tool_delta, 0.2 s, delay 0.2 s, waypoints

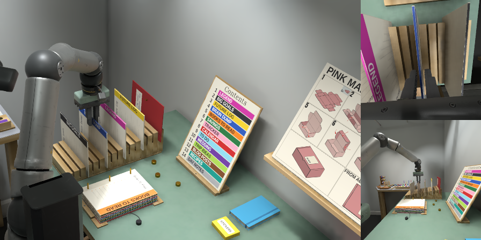R -235 1118 1687, 0 100 0, -83 0 -56, 13. Camera 1282, 3 54 84, 100 -6 0

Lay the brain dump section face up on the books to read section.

R500500496499499500487
